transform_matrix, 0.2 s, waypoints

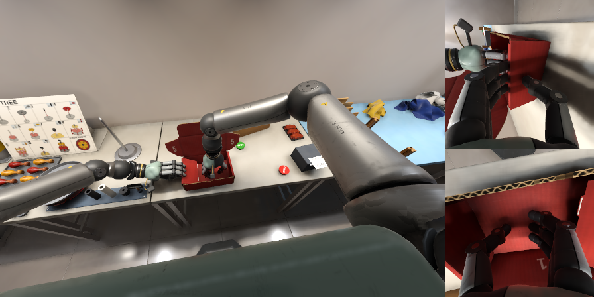R 492 -23 21, 0 1 -100, 7 100 1, 30, tips 0 -24 145, 23 23 147, 0 23 146, -23 23 147. L 483 133 61, 2 -90 -43, 0 43 -90, 21, tips 0 13 143, 23 -26 149, 0 -26 149, -23 -26 148. Base. Head -9 52. Camera 124 -8 668, 61 -9 -78, -15 -99 0
right matrix: -0.998 0.067 0.004 0.492 0.067 0.998 0.006 -0.023 -0.004 0.006 -1.000 0.021; gripper: 0.030; thumb: 0.000 -0.024 0.145; index: 0.023 0.023 0.147; middle: 0.000 0.023 0.146; ring: -0.023 0.023 0.147
left matrix: -1.000 0.000 0.025 0.483 -0.022 0.427 -0.904 0.133 -0.011 -0.904 -0.427 0.061; gripper: 0.021; thumb: 0.000 0.013 0.143; index: 0.023 -0.026 0.149; middle: 0.000 -0.026 0.149; ring: -0.023 -0.026 0.148
base: 0.000 0.000 0.000
head: -0.150 0.901

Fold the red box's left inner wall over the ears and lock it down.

right matrix: -0.998 0.066 0.003 0.491 0.066 0.998 0.007 -0.027 -0.003 0.007 -1.000 0.010; gripper: 0.038; thumb: 0.000 -0.032 0.148; index: 0.023 0.020 0.147; middle: 0.000 0.023 0.147
left matrix: -1.000 -0.011 0.020 0.482 -0.023 0.485 -0.874 0.131 0.000 -0.874 -0.485 0.075; gripper: 0.004; thumb: 0.000 0.010 0.143; index: 0.023 -0.013 0.145; middle: 0.000 -0.013 0.146; ring: -0.023 -0.014 0.146
base: 0.001 0.000 -0.001
head: -0.148 0.902
